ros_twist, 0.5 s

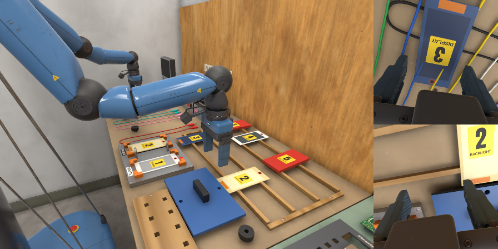R 545 -376 55, 1 1 -100, -13 -99 -1, 76. L 592 479 24, 0 0 -100, 11 -99 0, 78. Base. Camera 196 -800 405, 46 78 -42, 85 -52 -2

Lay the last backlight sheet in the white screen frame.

right_twist: {linear: {x: 0.073, y: -0.145, z: -0.032}, angular: {x: 0.00, y: 0.03, z: 0.00}}
right_gripper: {position: 0.076}
left_twist: {linear: {x: 0.000, y: 0.000, z: 0.000}, angular: {x: 0.00, y: 0.00, z: 0.00}}
left_gripper: {position: 0.078}
cmd_vel: {linear: {x: 0.000, y: 0.000}, angular: {z: 0.000}}
